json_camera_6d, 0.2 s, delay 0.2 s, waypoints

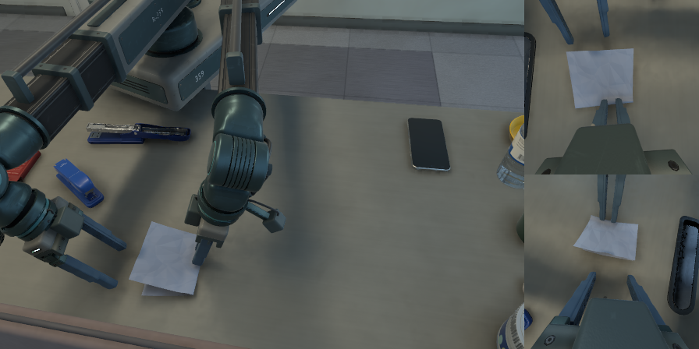R -243 145 643, 50 57 65, 2 75 -67, 58. L -104 131 659, -31 61 73, 9 -75 66, 14. Camera 592, -5 -67 -74
{"right": {"position": [-0.243, 0.145, 0.643], "rotation": [0.865, -0.349, -0.361, 0.022, 0.745, -0.666], "gripper": 0.058}, "left": {"position": [-0.104, 0.131, 0.659], "rotation": [-0.946, -0.272, -0.174, 0.093, -0.747, 0.658], "gripper": 0.014}}

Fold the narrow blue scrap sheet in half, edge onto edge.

{"right": {"position": [-0.244, 0.144, 0.644], "rotation": [0.864, -0.350, -0.362, 0.022, 0.745, -0.667], "gripper": 0.058}, "left": {"position": [-0.108, 0.135, 0.664], "rotation": [-0.969, -0.221, -0.110, 0.094, -0.745, 0.660], "gripper": 0.014}}
